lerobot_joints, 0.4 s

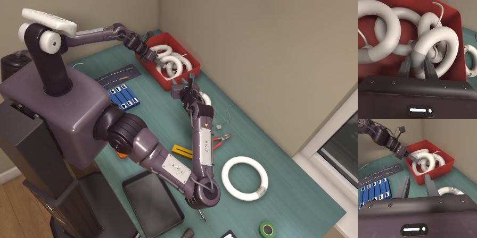R joints -4 64 -1 127 -36 -2 -111, 510 -166 214, 64 66 -39, 70 -71 -6, 34. L joints 66 28 -72 67 -46 -7 -85, 687 37 76, 44 -51 -74, -42 -84 34, 29. Torso joints 692. Base. Camera -274 -534 1134, 54 23 -81, 50 -86 8
{"right_j1.pos": -3.7, "right_j2.pos": 64.2, "right_j3.pos": -0.6, "right_j4.pos": 126.6, "right_j5.pos": -36.3, "right_j6.pos": -2.4, "right_j7.pos": -110.7, "right_grip.pos": 30, "left_j1.pos": 66.1, "left_j2.pos": 27.6, "left_j3.pos": -71.8, "left_j4.pos": 67.4, "left_j5.pos": -45.8, "left_j6.pos": -7.4, "left_j7.pos": -84.8, "left_grip.pos": 26, "t1.pos": 692.0, "forward.pos": 0.0, "left.pos": 0.0, "turn_left.pos": 0.0}

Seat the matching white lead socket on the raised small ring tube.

{"right_j1.pos": -3.7, "right_j2.pos": 64.2, "right_j3.pos": -0.6, "right_j4.pos": 126.6, "right_j5.pos": -36.3, "right_j6.pos": -2.4, "right_j7.pos": -110.7, "right_grip.pos": 31, "left_j1.pos": 66.1, "left_j2.pos": 27.6, "left_j3.pos": -71.8, "left_j4.pos": 67.5, "left_j5.pos": -45.8, "left_j6.pos": -7.3, "left_j7.pos": -84.7, "left_grip.pos": 39, "t1.pos": 692.0, "forward.pos": 0.0, "left.pos": 0.0, "turn_left.pos": 0.0}
